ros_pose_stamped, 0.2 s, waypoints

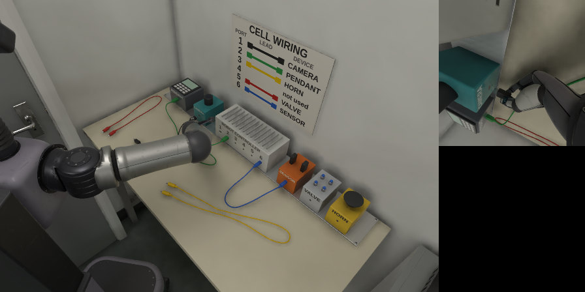R 617 -280 45, 95 31 -4, -4 0 -100, 2, tips 14 29 104, 14 48 106, 6 38 52, -8 36 47. Base. Camera -322 -556 905, 68 11 -72, 16 -99 -1
pose: {position: {x: 0.6171, y: -0.2798, z: 0.0452}, orientation: {x: -0.580, y: 0.427, z: -0.404, w: 0.564}}
gripper: {position: 0.0017}
thumb: {thumb_x: 0.0142, thumb_y: 0.0286, thumb_z: 0.1043}
index: {index_x: 0.0139, index_y: 0.0482, index_z: 0.1057}
middle: {middle_x: 0.0058, middle_y: 0.0376, middle_z: 0.0522}
ring: {ring_x: -0.0083, ring_y: 0.0358, ring_z: 0.0467}
base: {forward: 0.0000, left: 0.0000, turn_left: 0.000}

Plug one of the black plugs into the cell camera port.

pose: {position: {x: 0.6187, y: -0.2811, z: 0.0452}, orientation: {x: -0.586, y: 0.423, z: -0.408, w: 0.557}}
gripper: {position: 0.0000}
thumb: {thumb_x: 0.0156, thumb_y: 0.0392, thumb_z: 0.1010}
index: {index_x: 0.0154, index_y: 0.0371, index_z: 0.1017}
middle: {middle_x: 0.0058, middle_y: 0.0377, middle_z: 0.0526}
ring: {ring_x: -0.0083, ring_y: 0.0359, ring_z: 0.0466}
base: {forward: 0.0002, left: -0.0001, turn_left: 0.000}
